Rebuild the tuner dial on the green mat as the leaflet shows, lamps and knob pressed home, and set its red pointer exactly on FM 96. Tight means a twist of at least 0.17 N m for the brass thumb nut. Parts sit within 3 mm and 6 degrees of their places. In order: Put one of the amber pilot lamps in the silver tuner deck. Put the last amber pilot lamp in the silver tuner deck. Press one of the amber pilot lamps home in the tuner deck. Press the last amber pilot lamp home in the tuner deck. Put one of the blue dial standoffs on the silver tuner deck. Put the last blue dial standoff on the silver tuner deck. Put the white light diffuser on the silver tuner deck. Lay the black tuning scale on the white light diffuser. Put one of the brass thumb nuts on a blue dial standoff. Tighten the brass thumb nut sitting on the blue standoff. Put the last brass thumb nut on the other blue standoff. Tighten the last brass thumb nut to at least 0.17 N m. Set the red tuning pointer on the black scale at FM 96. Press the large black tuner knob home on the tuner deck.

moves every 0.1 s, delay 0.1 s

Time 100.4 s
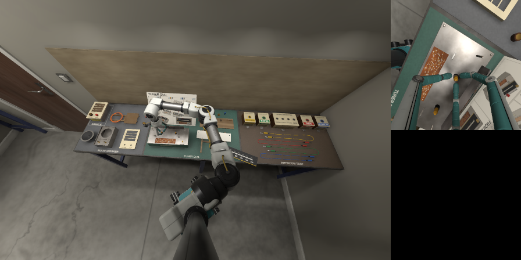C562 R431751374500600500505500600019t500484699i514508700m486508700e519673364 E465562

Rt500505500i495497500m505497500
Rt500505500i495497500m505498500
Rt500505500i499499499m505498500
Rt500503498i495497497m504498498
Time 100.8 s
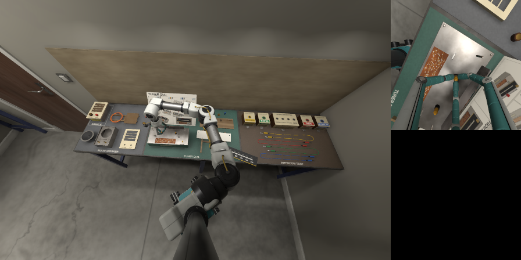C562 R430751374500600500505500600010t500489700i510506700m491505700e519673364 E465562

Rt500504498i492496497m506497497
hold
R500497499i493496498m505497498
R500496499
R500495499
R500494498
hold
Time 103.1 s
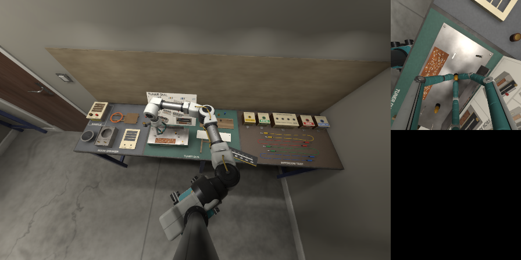C562 R431750374500600500505500600017t500485699i513508700m487507699e519672364 E465562

Ri503502500
hold
R500495499
R500491499
R500487499
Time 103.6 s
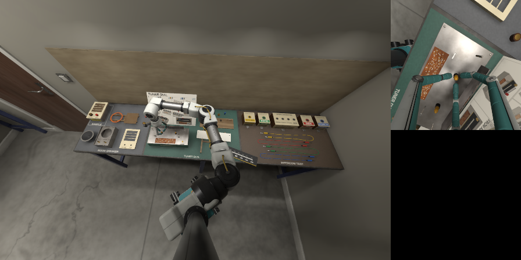C562 R431749374500600500505500600024t500482699i516510699m484509699e519672364 E465562

R499486498
R499488498
hold
hold
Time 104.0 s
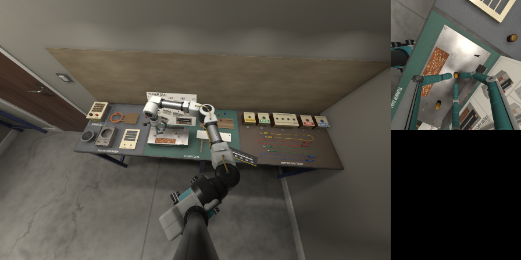C562 R430746374500600500505500600024t500482699i516510699m484509699e519670364 E465562

R500497499
hold
hold
R506499498i499499500
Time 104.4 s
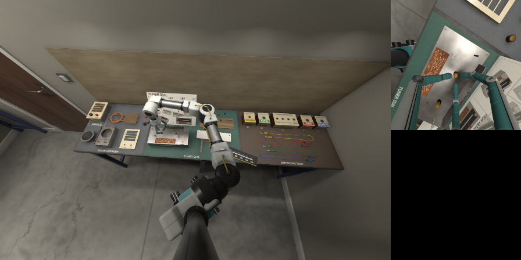C562 R430745374500600500505500600024t500482699i516510699m484509699e519670364 E465562

R514498498t500504500i496497500m504498500
R530498497
R546497496i496497500
R560497496t500504500i496498500m504498500
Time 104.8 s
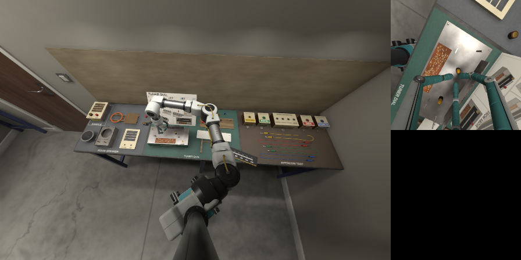C562 R436745374500600500505500600016t500486699i513507699m488507699e523670365 E465562

R566498495i496498500
R559499495t500504500i496498500m503498500
R545501495t500504500i496498500m503498500
R527502496i496498500m503498500
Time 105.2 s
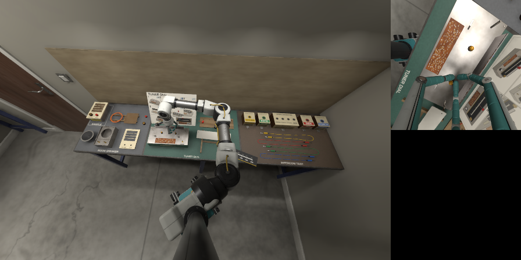C562 R456745373499600500505500600006t500491699i507504700m492505699e545670366 E465562

R513502498t500504500i496498500m504498500
Rt500504500i496498500m504498500
R501500499
Rt500501500i497498499m502499500
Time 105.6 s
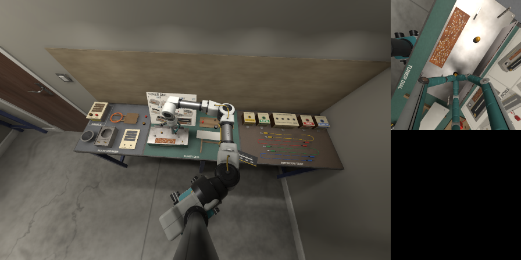C562 R460745373500600500505500600000t500494700i505503700m494503700e548670365 E465562

Rt500504499i493495497m506496498
Rt500505498
hold
Ri493496497m506497497
R500499498
hold
Rm506497498
hold
R500501498
R500504498
R500508498
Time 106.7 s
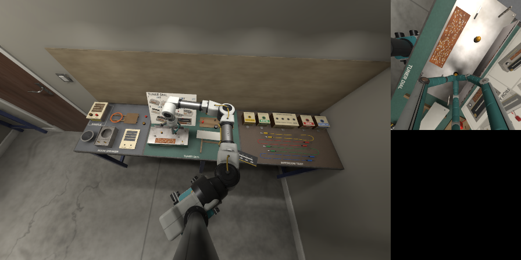C562 R460746373500600500505500600000t500494699i504503700m495503700e548670365 E465562

R499510498
R499511498
R500512498
R501514498t500507497i490494496m510495496
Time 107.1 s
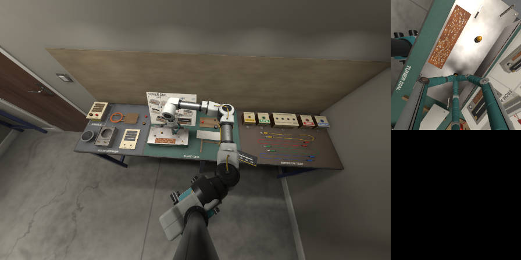C562 R459748373499600500505500600000t500494699i504503699m494503700e548671365 E465562

R501515499t500507498
R501511499
R501505498
R501500498
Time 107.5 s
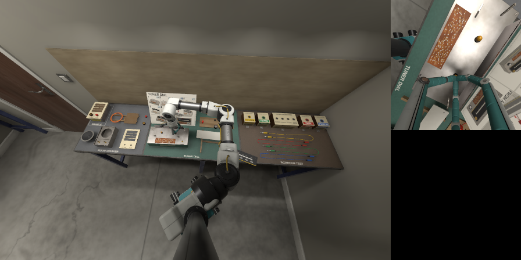C562 R459749374499600500505500600000t500495699i504503699m494503699e548672366 E465562

R501496498
R501495498
hold
R500497498t500507497i489492496m510494496
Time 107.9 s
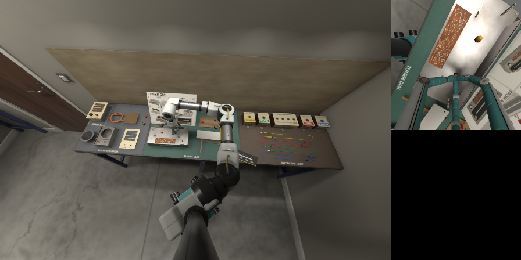C562 R460748373500600500505500600000t500495699i504503699m495503699e548671365 E465562

Rt500508497i488492495m512493495
Rt500509496i486491494m513493494
Rt500511496i485490493m515492494
hold
Rt500505498i491494495m509495496
Rt500495499i503501498m498502498
Rt500488501i511505500m491506500
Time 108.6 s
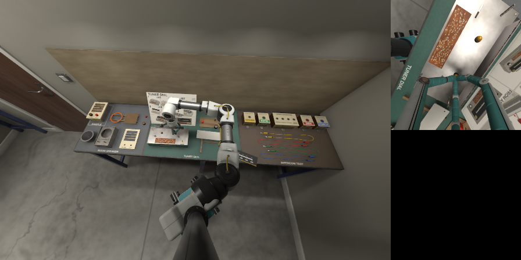C562 R460747373500600500505500600000t500495699i504503700m494502699e548671365 E465562

Rt500489501i511506501m491507501
hold
Ri503502500
Rt500499500
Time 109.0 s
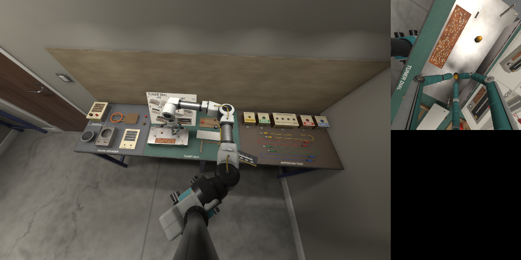C562 R460747373500600500505500600022t500483700i515509700m485509700e548671365 E465562

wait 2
R500500499
R500504499
R500507499
R500508498
R500507498
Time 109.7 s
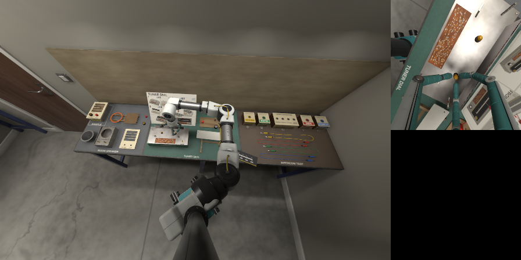C562 R460749373500600500505500600022t500482700i515509699m485509700e548672365 E465562

hold
hold
hold
hold
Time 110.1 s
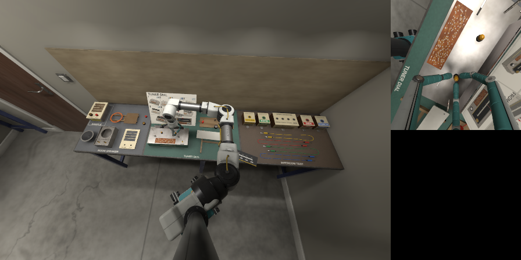C562 R460751373500600500505500600022t500482700i515509699m485509700e548672365 E465562

Rt500505500i496498500m505497500
hold
Rt500505500i496498500m505497500
Rt500505500i496497500m505497500
Rt500505500i496497500m505497499
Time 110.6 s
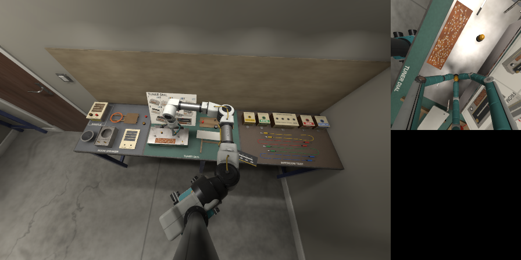C562 R460751373500600500505500600012t500488700i511507699m490506700e548672365 E465562

Rt500505500i500499500m501499499
Rt500504498i495497498m506496497
Ri494497497m507495497
hold
R499498499m507496498
R499496499
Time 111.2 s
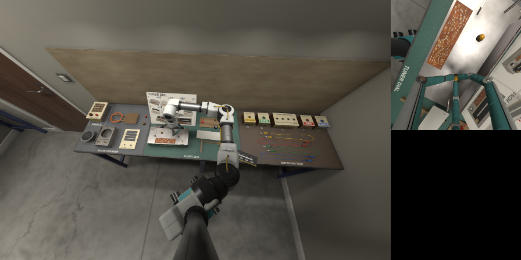C562 R460751373500600500505500600009t500490699i510506699m491505700e548672365 E465562

R499495499
R499494498
hold
hold
hold
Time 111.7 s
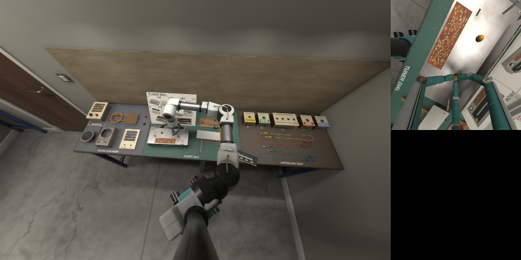C562 R460749373500600500505500600006t500491699i508505698m492505700e548672365 E465562

Ri498500500m507496497
hold
Rm506496497
hold
Ri497499499
Rt500501500i499500500m503498499
Rt500499500i501500500m500500501
Ri501501500m499500500
Rt500498500i502501500m499501500
Rt500497500i502501500m498501499
Rt500497500i503502500m498501500
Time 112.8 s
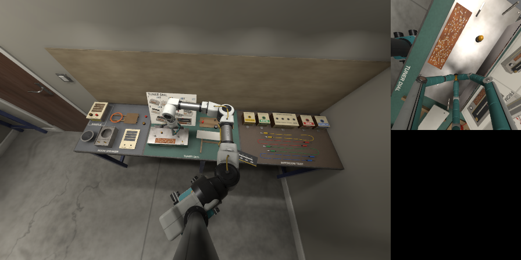C562 R460749373500600500505500600010t500489699i510506699m490506700e548672365 E465562

R500499499t500495500i504502500m494503500
Rm495502500
Rt500497501i503501501m497501500
hold
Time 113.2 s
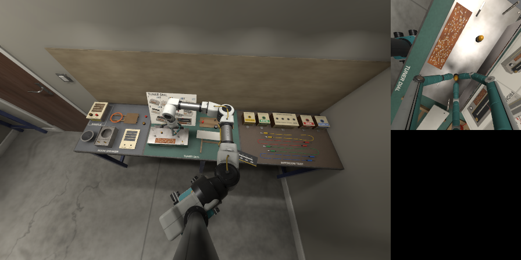C562 R460750373500600500505500600020t500484699i514508699m485509700e548672365 E465562

R500497499
R500494499
R500487499
R500480498
R497474500500501500500
